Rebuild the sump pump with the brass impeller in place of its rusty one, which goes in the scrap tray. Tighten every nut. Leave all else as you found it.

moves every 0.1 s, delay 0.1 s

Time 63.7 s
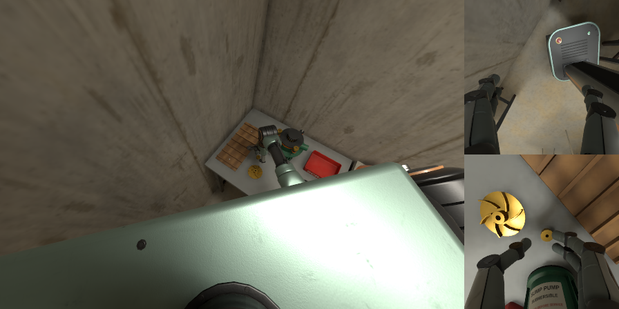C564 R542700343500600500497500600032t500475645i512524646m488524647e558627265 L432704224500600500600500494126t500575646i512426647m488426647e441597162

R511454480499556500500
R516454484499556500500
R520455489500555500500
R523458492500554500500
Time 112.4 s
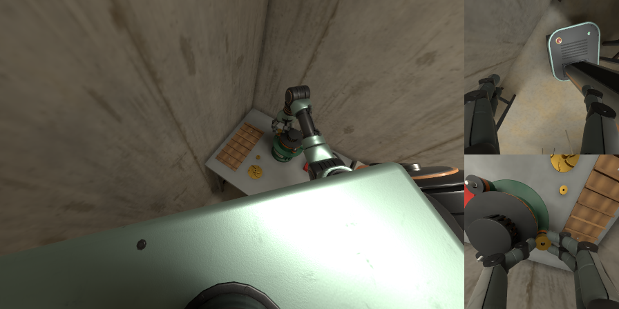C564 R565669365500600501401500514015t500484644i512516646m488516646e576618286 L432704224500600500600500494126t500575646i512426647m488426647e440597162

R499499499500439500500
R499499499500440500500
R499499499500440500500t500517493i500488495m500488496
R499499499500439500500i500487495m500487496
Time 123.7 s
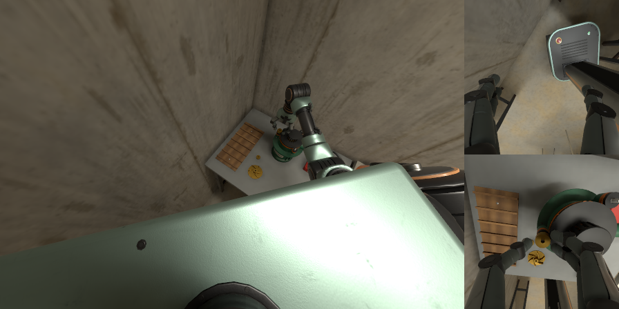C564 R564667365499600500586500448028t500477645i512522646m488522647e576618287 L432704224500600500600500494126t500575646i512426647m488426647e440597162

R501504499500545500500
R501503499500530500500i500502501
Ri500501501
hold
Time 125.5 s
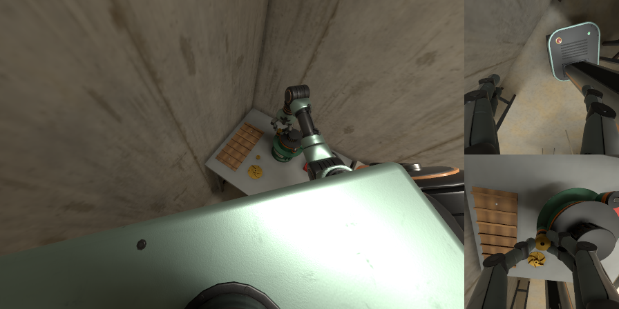C564 R564668365500600500597500476014t500483645i512515647m488514646e575618287 L432704224500600500600500494126t500575646i512426647m488426647e440597162

R500498498500439500500
R500498498500440500500
R500498498500439500500
R500498498500439500500
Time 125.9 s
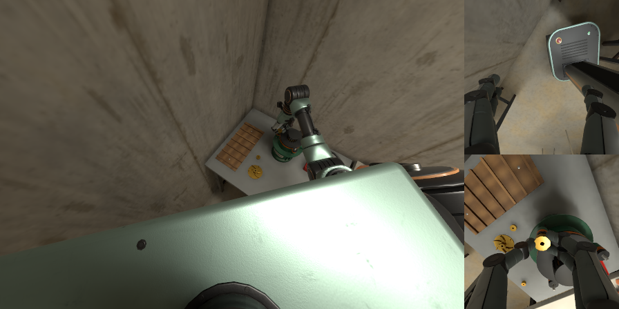C564 R565668365500600499582500558014t500483645i512515647m488514646e575618287 L432704224500600500600500494126t500575646i512426647m488426647e440597162

R500498498500441501500
R500498498500440500500
R500498498500440500500
R500498498500440500500
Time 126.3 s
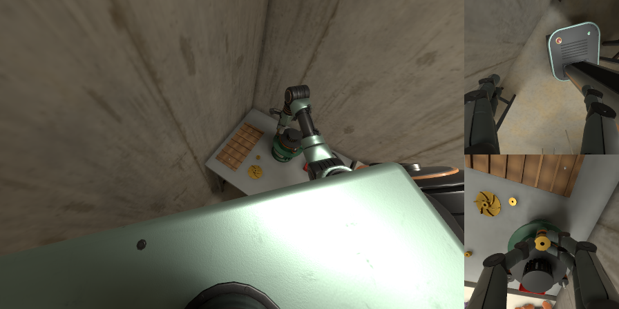C564 R565668365501600500522500598014t500483645i512515647m488514646e576618286 L432704224500600500600500494126t500575646i512426647m488426647e440597161

R500498498500440500500
R501498499500440500500
R501498499500439500500
R501498499500440500500
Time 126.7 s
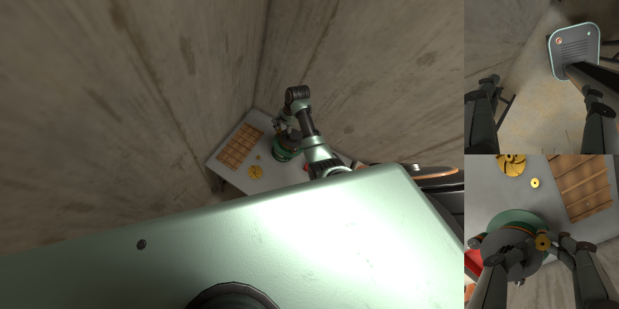C564 R565668365500600500442500581014t500483645i512515647m488514646e576618286 L432704224500600500600500494126t500575646i512426647m488426647e440597161

R501498499500440500500
R501498499500439500500
R500498499500440500500
R500498499500440499500
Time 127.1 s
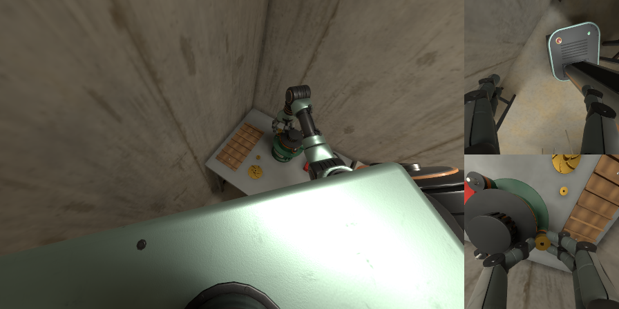C564 R565668365500600500400500499014t500483645i512515647m488514646e577618286 L432704224500600500600500494126t500575646i512426647m488426647e440597161

R500498499500441499500
R500498500500440500500
R500498500500439500500
R500498499500440500500
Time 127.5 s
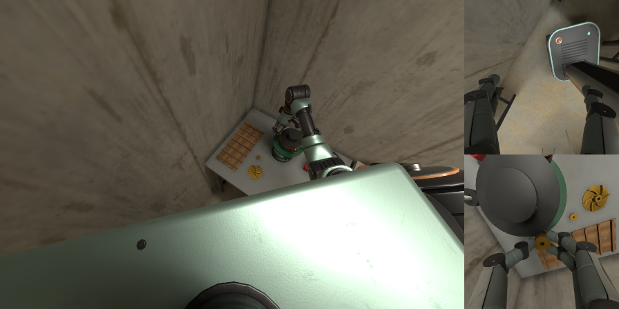C564 R565668365500600500434500425014t500483645i512515647m488514646e576618287 L432704224500600500600500494126t500575646i512426647m488426647e441597162

R500498499500445500500
R500499499500454500500
R500498499501468500500
R500498499501483500500
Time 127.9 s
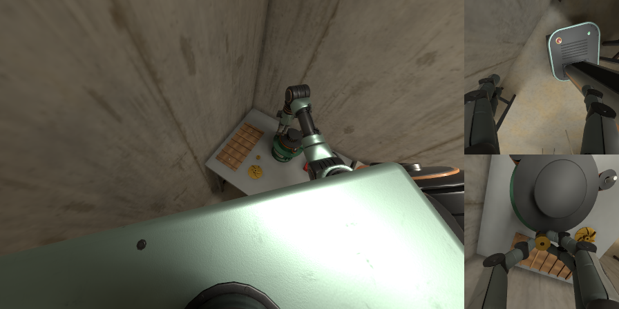C564 R565668365500600500489500401014t500483645i512515647m488514646e576618287 L432704224500600500600500494126t500575646i512426647m488426647e441597162

hold
hold
R500497500500503500500t500513495i500489496m500490496
R501495500500507500500t500505499i500496499m500496499
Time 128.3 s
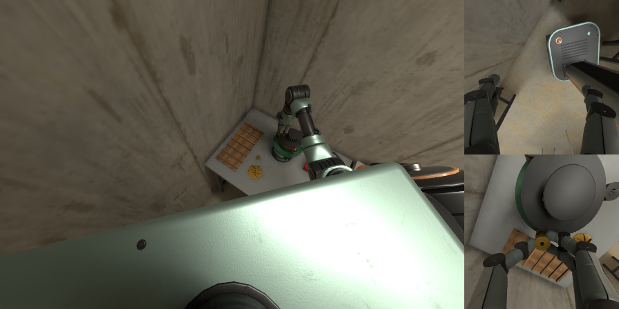C564 R565668365500600500497500400014t500483645i512515647m488514646e576618287 L432704224500600500600500494126t500575646i512426647m488426647e440597162

R501494499500518500500t500499500i500501500m500501500
R501493499500530500500t500498500i500502500m500502500
R501494499500544500500t500497499i500503499m500502499
R500496499500554500500t500496499i500504499m500503499
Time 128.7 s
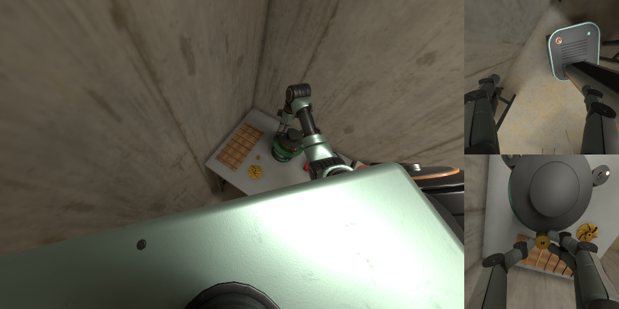C564 R565666365500600500458500409020t500480645i512518647m488518647e577617287 L432704224500600500600500494126t500575646i512426647m488426647e440597162

R500499498500559500500t500496500i500506499m500505499
R500500498500560500500i500504500m500505500
R500500498500560500500m500503500
R500499498500560500500
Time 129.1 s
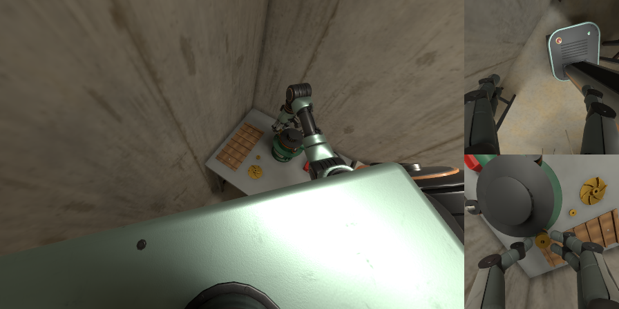C564 R565666365500600501408500460028t500477645i512522646m488522646e577617287 L432704224500600500600500494126t500575646i512426647m488426647e440597162

R500499498500561500500
R500499498500560500500
R499499498500560500500
R499500498500561500500
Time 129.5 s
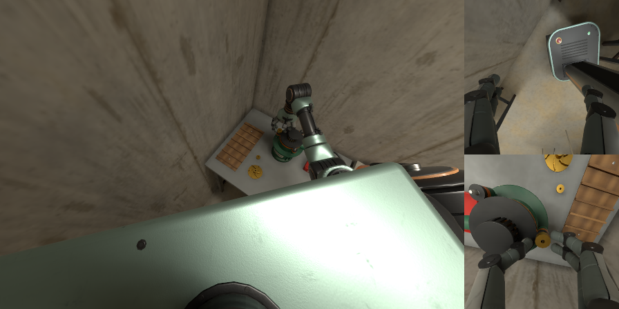C564 R565666365500600500415500552028t500477645i512522646m488522646e577618287 L432704224500600500600500494126t500575646i512426647m488426647e440597162

R499500499500560500500
R500499499500560500500
R499498499500560500500
R499499499500561500500
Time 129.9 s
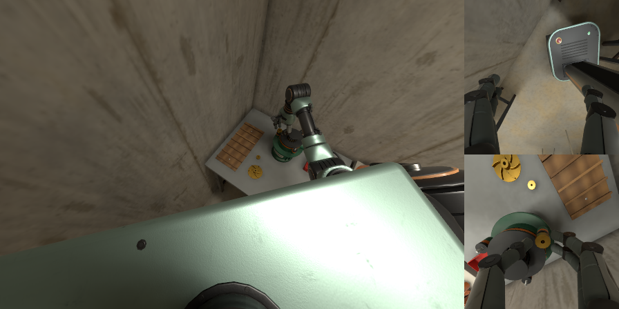C564 R565666365501600500483500599028t500477645i512522646m488522646e576618287 L432704224500600500600500494126t500575646i512426647m488426647e440597162

R499499499500560500500
R499499500500561500500
R499499500500561500500
R499499500500560500500
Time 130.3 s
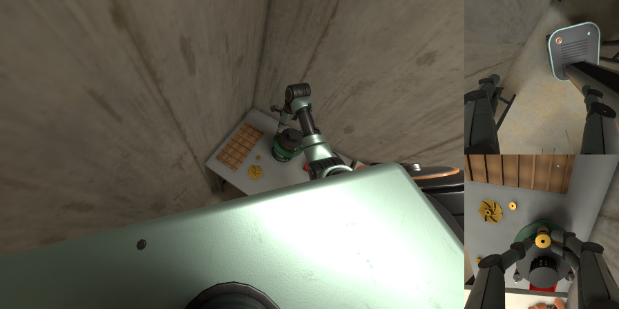C564 R564666365500600499563501578028t500477645i512522646m488522646e576618287 L432704224500600500600500494126t500575646i512426647m488426647e440597162

R500499500500560500500
R500499500500560499500
R500499500500560499500
R500499500501560500500
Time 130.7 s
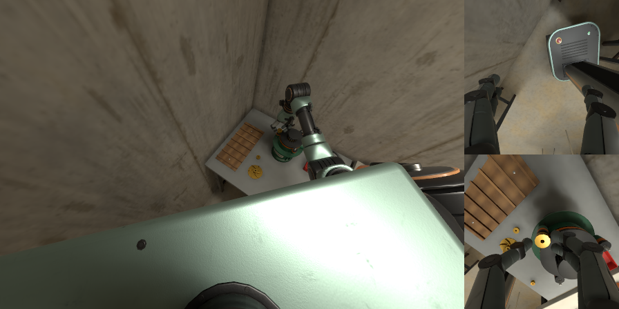C564 R564666365500600499599500515028t500477645i512522646m488522646e576617287 L432704224500600500600500494126t500575646i512426647m488426647e440597162

R500499500501560500500
R500501500500561500500
R500502500500560500500
R501503500500553500500
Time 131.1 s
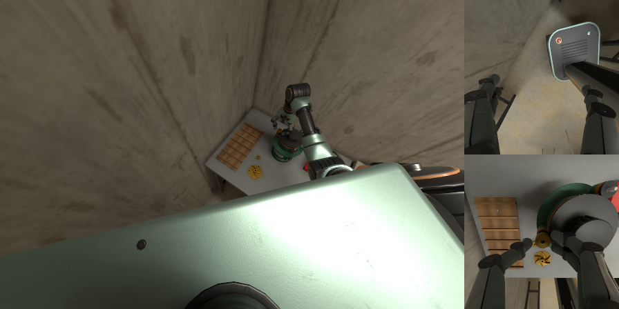C564 R564667365499600500576500436028t500477645i512522646m488522646e576617287 L432704224500600500600500494126t500575646i512426647m488426647e440597162

R501503499500542500500
R501502499500526500500
R500501499500511500500
hold
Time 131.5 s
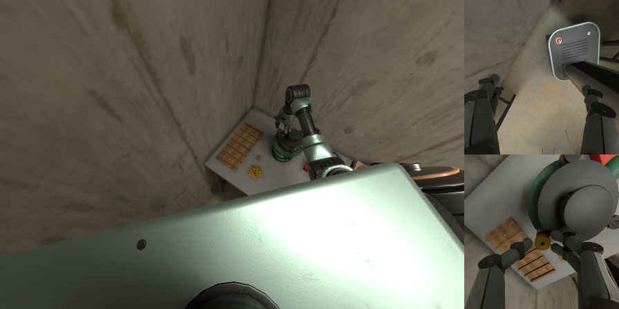C564 R565668365499600500535500406028t500477645i512522646m488522646e576618287 L432704224500600500600500494126t500575646i512426647m488426647e440597162

hold
R500498499500498500500t500501500i500498500m500498500
R500498499500497500500t500504500i500495500m500496500
R500499499500495500500m500496500
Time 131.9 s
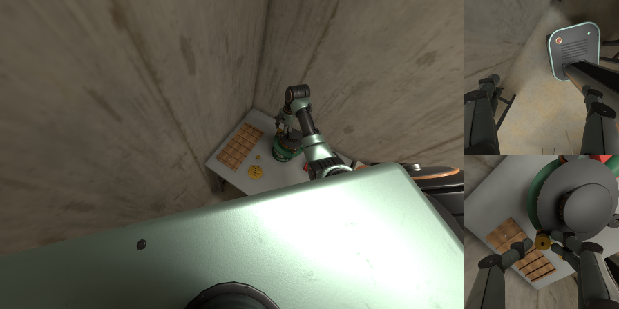C564 R565668365499600500537500407026t500478645i512521646m488521646e576618287 L432704224500600500600500494126t500575646i512426647m488426647e440597162

R500499499500491500500t500504500i500495500m500496500
R500499499500481500500t500504500i500495500m500496500
R499499499500470500500t500499500i500499500m500496500
R499499499500457500500t500503499i500497499m500498499
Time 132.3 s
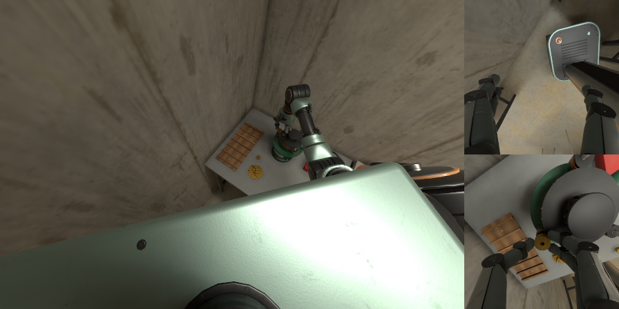C564 R565668365499600500559500419019t500481645i512517647m488517646e576618287 L432704224500600500600500494126t500575646i512426647m488426647e440597162

R499499499500447500500t500509497i500493497m500495498
R500499499501441500500t500515494i500488495m500490496
R500499498501439500500t500511496i500491497m500493497
R500499498500439500500i500491497m500492497
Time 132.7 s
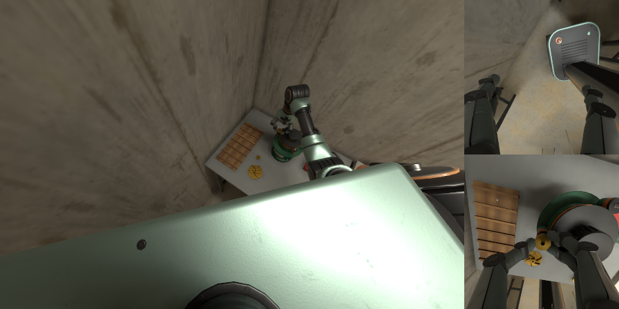C564 R564668365500600500599500484015t500483644i512516646m488515646e576618287 L432704224500600500600500494126t500575646i512426647m488426647e440597162

R500499498500439500500
R500499499500440500500
R500498499500440500500
R500498499500440500500
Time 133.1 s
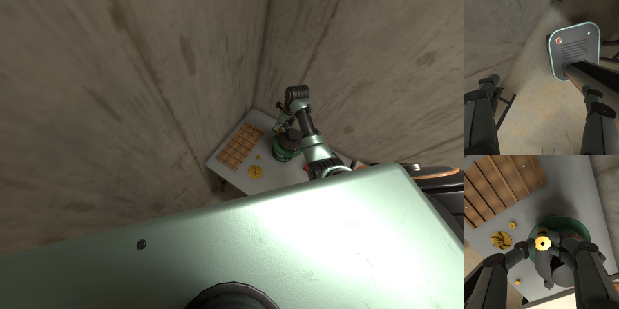C564 R564668365500600500578500563015t500483645i512516646m488515646e575618287 L432704224500600500600500494126t500575646i512426647m488426647e440597162

R500499499500439500500
R501499499500439500500
R501498499500440500500
R500499499500440500500
